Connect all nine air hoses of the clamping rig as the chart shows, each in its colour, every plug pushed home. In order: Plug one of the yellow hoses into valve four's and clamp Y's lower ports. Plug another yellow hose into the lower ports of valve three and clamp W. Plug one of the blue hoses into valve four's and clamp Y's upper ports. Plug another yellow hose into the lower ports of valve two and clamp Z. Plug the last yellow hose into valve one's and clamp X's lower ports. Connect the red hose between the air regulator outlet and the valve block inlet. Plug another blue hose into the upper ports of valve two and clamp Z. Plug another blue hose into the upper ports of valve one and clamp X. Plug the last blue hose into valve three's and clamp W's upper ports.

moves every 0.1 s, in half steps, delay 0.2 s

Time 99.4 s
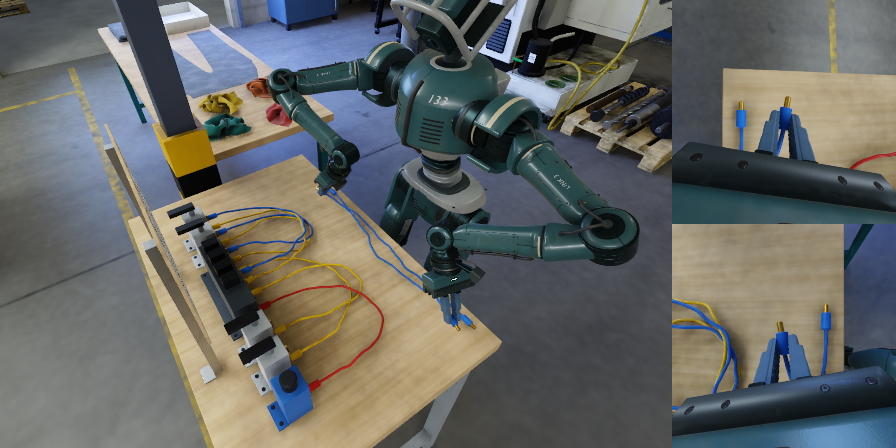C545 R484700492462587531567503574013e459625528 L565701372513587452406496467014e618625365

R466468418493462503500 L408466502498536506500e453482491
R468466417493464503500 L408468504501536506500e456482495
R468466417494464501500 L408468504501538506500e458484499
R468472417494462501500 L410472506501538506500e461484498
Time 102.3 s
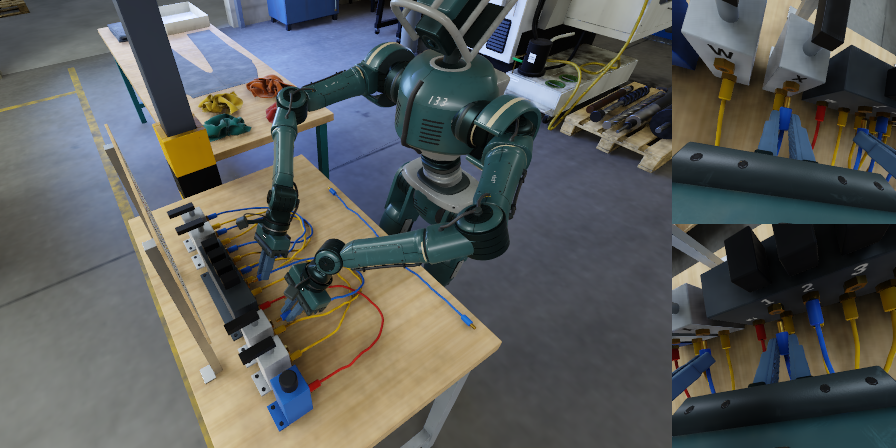C545 R447697404469585457447522582013e468627499 L467698374447584489446477581014e565625371

R479500484 L480500487
R475500484499500502500 L475500484
R472500481 L472502481499500502500
R472500481 L473502482
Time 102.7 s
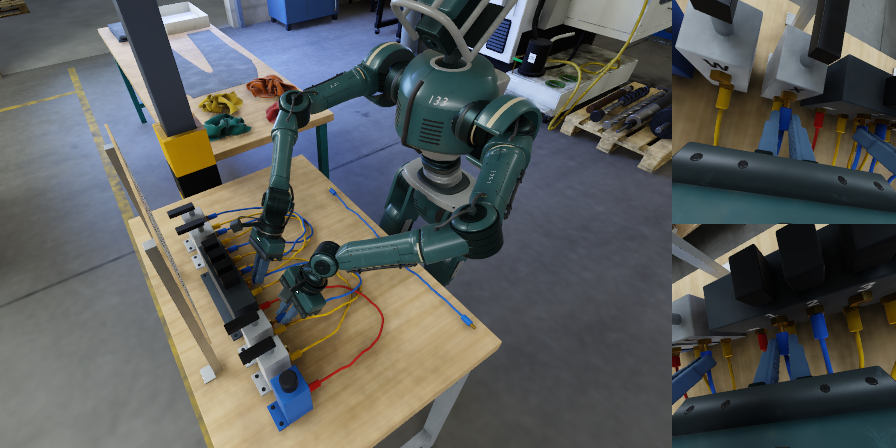C545 R444697401469584457447522582013e470629496 L464698372447584489447477582014e562626372

R472500481496500502500 L472502481
hold
R483500489 L485502490
R493500496 L494502494
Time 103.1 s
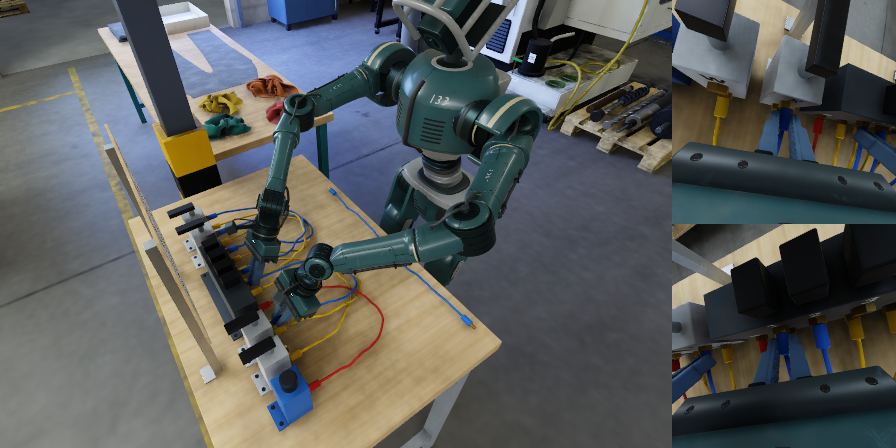C545 R442697400469585457447522582013e472630493 L462698371448585489447478582014e560627374

R500500500 L500500500
R503500502 L503500502
R505500503 L505500503
hold
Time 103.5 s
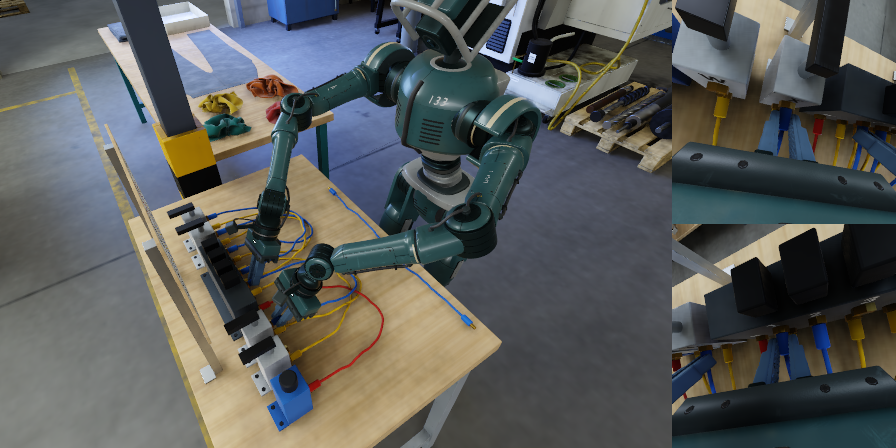C545 R442698400469584456446522581013e471629495 L462698371447584489447478582014e561627373

hold
R503500502500500500511 L503500502500500500511
R502500501 L502500501
R500498500
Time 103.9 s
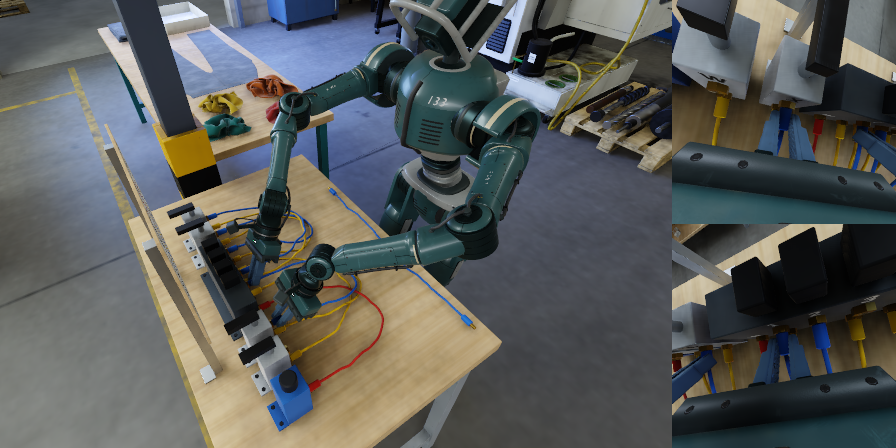C545 R442698400468584456446523581013e470629495 L462698371447584489447477582014e561626373

R498498499 L501498498
R504488508 L509488501
R514474519501502498500 L523474505500498500500
R523462534503510499500 L539462506498490499500
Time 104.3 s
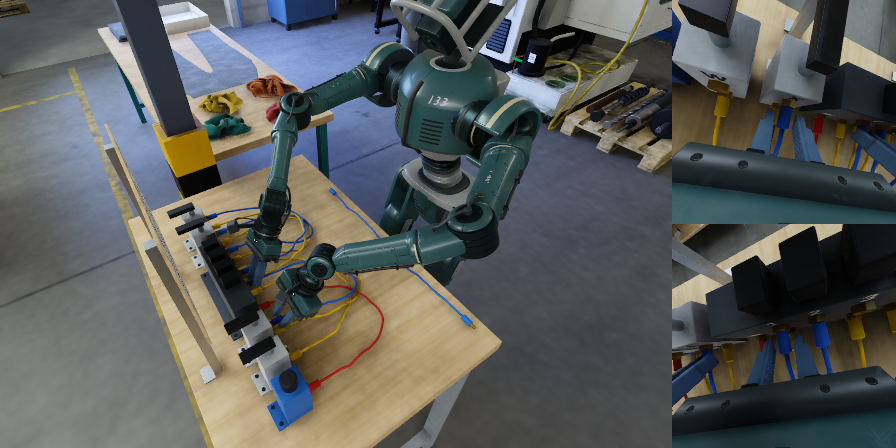C545 R442697400468584456446523581024e470629495 L463698371447584489447477582025e562626373

R525458545503518502500 L549458506498482499500
R527466554503528502500 L557466504497472498500
R528478556506534502500 L562478505498466496500
R531490566507538500500 L568488506496462495500e528478490
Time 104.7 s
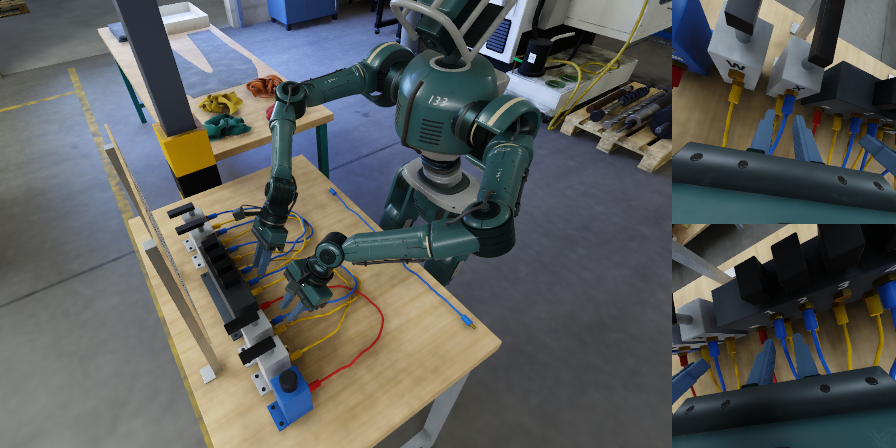C545 R446690406465584459452521585024e467622501 L470691372448584484441478578025e568621369

R533496574507540500500 L578496506496460495500e524482492
R539504586507542500500 L588504508496460495500
R544512593509540501500 L597512509499460494500
R546514597509540501500 L602514509499460494500
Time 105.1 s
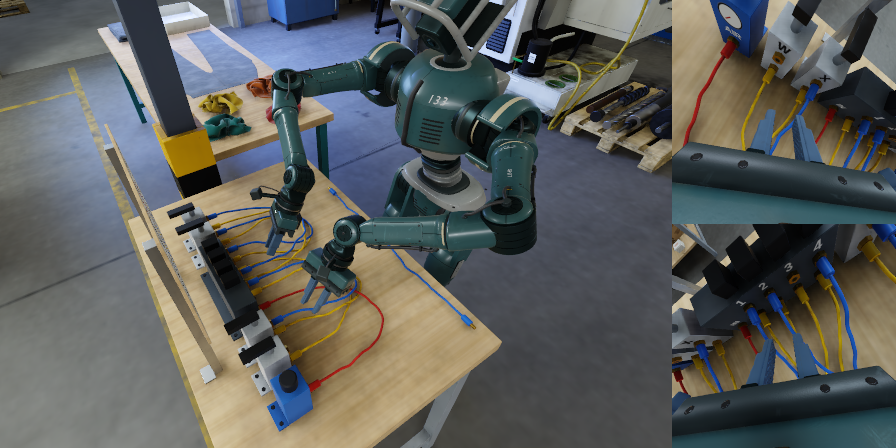C545 R452687420455585472476518595024e465616505 L484688374457585469422482560025e574617367

R548516598507540500500e495494516 L606516510499460494500
R548516601507542500500 L608516511499460494500
R548516601508542498500 L608518511500460493500
R549516600508540498500 L607518513500460493500
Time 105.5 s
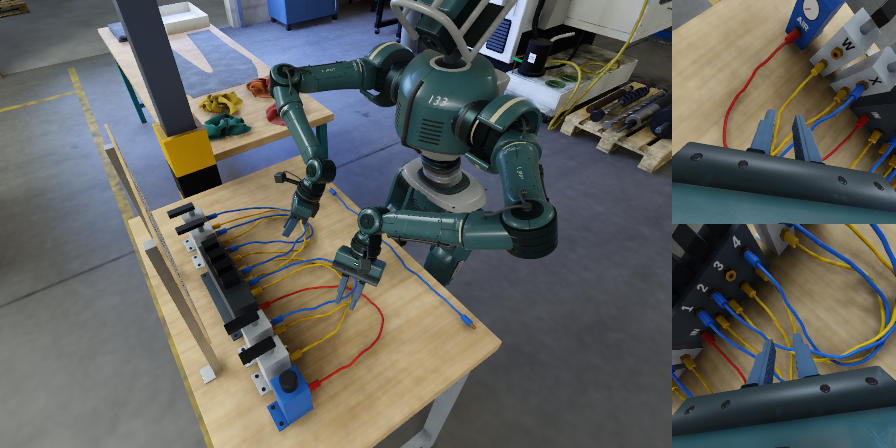C545 R462690440449585490504514599024e463614509 L506690376470585457408486536025e583618365

R551518601508540498500 L608518514500458493500
R551518601508542496500 L608516514500460493500e534510496
R551516601508542496500 L609516512501460491500e534508499
R552516599508540496500 L608516514501460491500e540510498
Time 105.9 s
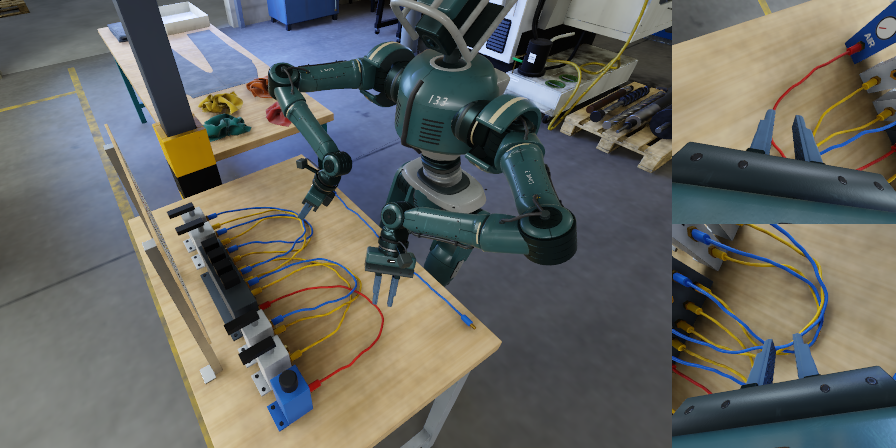C545 R472693460449586508532510594024e462616513 L528693378487586451401489508025e591620363

R555516598507540497500 L608518514503460492500e545514501
R553518597507540497500 L602520512502460494500
R553522597508540496500 L599522510502460494500
R549526590506540494500 L595528512502462494500
